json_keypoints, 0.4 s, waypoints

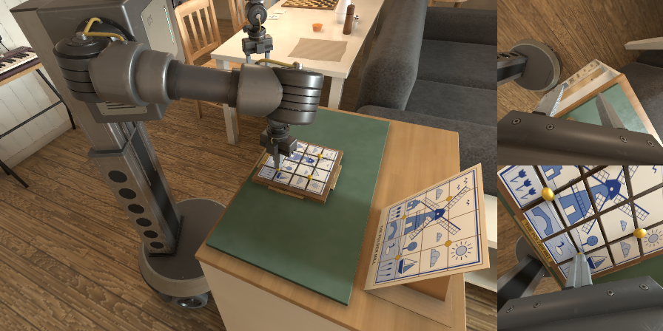R 430 -82 61, 1 -1 -100, 80 -60 1, 0. L 378 331 207, 0 0 -100, 97 26 0, 62. Base. Camera 380 -764 724, -5 72 -70, 100 1 -7
{"right": {"points": [429.0, -81.9, 180.9, 421.6, -76.5, 60.8, 437.6, -88.5, 60.9]}, "left": {"points": [377.3, 330.7, 326.7, 417.3, 341.2, 206.8, 338.4, 320.1, 206.5]}, "base": [0.0, 0.0, 0.000]}

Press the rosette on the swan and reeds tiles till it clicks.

{"right": {"points": [430.2, -82.5, 162.7, 421.7, -76.2, 42.8, 437.8, -88.4, 42.7]}, "left": {"points": [379.0, 330.7, 325.9, 418.8, 340.9, 205.9, 339.8, 319.8, 205.8]}, "base": [0.0, 0.0, 0.001]}
